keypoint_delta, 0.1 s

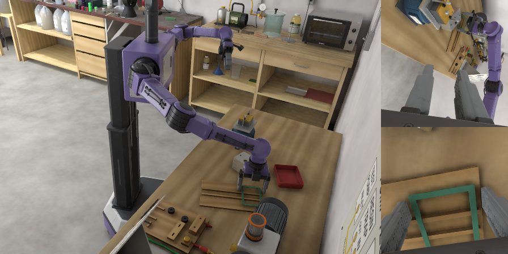R 312 907 986, 0 100 0, 99 0 -11, 94. L 238 603 1600, 5 57 -82, 5 -82 -57, 30. Base. Camera 934, 3 53 85, 100 -6 0

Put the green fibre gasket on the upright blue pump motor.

R499502501496501499505500498 L500500500 B500500500
